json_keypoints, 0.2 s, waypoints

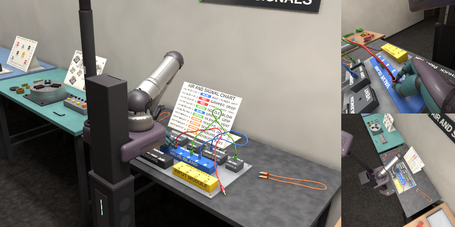R 337 28 874, 45 -64 -62, -81 -58 1, 1, tips 18 36 124, 16 59 125, 7 45 63, -10 43 56, -22 42 51. Base. Camera -823 -984 1726, 68 61 -40, 68 -74 2
{"arm": {"points": [283.2, 104.3, 948.9, 345.7, 33.7, 874.0, 329.0, 21.7, 874.2], "thumb": [17.6, 36.1, 124.2], "index": [15.9, 58.6, 125.4], "middle": [6.8, 45.0, 62.7], "ring": [-10.1, 43.1, 55.9], "little": [-21.8, 41.8, 50.8]}, "base": [0.0, 0.0, 0.000]}

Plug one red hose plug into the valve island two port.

{"arm": {"points": [286.0, 105.3, 941.2, 348.9, 35.7, 865.6, 332.1, 23.6, 865.7], "thumb": [20.1, 68.6, 108.3], "index": [22.3, 25.7, 107.6], "middle": [6.7, 44.7, 63.3], "ring": [-10.2, 42.8, 55.8], "little": [-21.3, 41.5, 51.2]}, "base": [0.1, 0.6, 0.000]}
